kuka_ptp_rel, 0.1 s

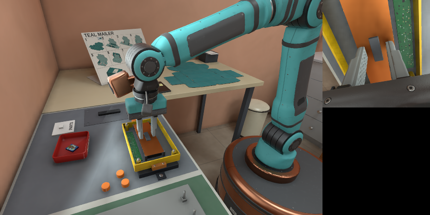R joints -41 13 96 0 72 92, 596 466 50, -1 0 -100, 78 63 -1, 30. Base. Camera 414 875 395, 28 -83 -49, -94 -33 2

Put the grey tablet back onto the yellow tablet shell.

PTP_REL {A1 0.74, A2 0.37, A3 -0.75, A4 -0.02, A5 0.39, A6 -4.24}
